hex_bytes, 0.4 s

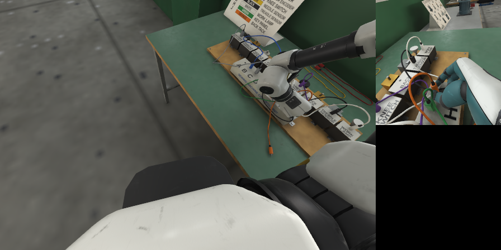R 475 435 284, 64 68 34, 51 -5 -86, 2, tips 15 36 124, 16 60 125, 7 45 63, -10 43 57, -22 42 51. Base. Head -12 57. Camera 524, 3 92 40, 100 -3 0

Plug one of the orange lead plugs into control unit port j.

84C8B9851800800800FFF7F6810802800800800800800800800800800800800800800800800800800
